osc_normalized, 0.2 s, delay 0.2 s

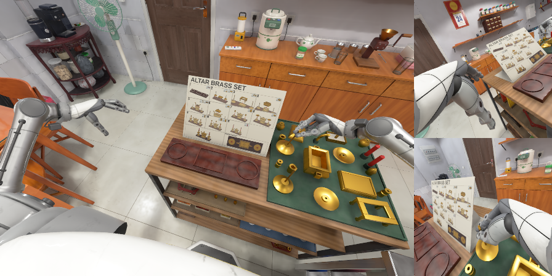R 646 -196 159, -26 69 -67, 94 34 0, 0, tips 17 41 134, 26 54 136, 7 57 134, -11 46 60. L 466 523 177, 25 -38 -89, -88 30 -37, 104, tips 9 10 133, 25 -112 135, 6 -113 135, -11 -113 131. Base. Camera 128 24 652, 60 19 -78, 30 -95 0

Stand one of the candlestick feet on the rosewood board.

[0.003, -0.005, 0.170, 0.000, 0.000, 0.000, 1.00, 0.000, 0.000, 0.000, 0.000, 0.000, 0.000, 0.000, 0.000, 0.000, 0.000, 0.000, 0.000, 0.000, 0.000, 0.000, 0.000, 0.000, 0.000, -1.00, 0.000, 0.000, 0.000, 0.000, 0.000, 0.000, 0.000, 0.000, 0.000, 0.000, 0.000, 0.000, 0.000, 0.000, 0.000]
